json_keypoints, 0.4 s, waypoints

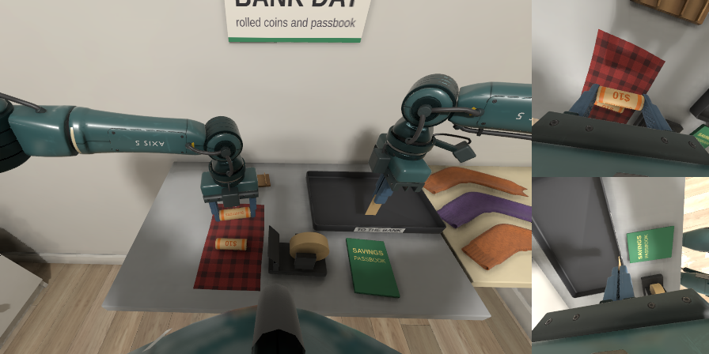R 432 -223 917, 0 0 -100, -100 0 0, 1. L 433 88 842, 0 -1 -100, 18 -98 1, 72. Base. Camera 112 3 1269, 72 3 -69, 4 -100 0
{"right": {"points": [432.9, -222.8, 1036.9, 443.2, -223.3, 916.8, 421.7, -223.3, 916.9]}, "left": {"points": [433.8, 89.1, 962.4, 441.6, 42.7, 842.9, 425.3, 133.2, 842.0]}, "base": [0.0, 0.0, 0.000]}

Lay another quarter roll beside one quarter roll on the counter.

{"right": {"points": [432.8, -222.7, 1036.9, 442.4, -223.3, 916.9, 422.4, -223.3, 916.9]}, "left": {"points": [412.2, 94.7, 920.3, 411.3, 56.4, 800.7, 410.9, 130.9, 800.0]}, "base": [0.0, -0.1, 0.000]}
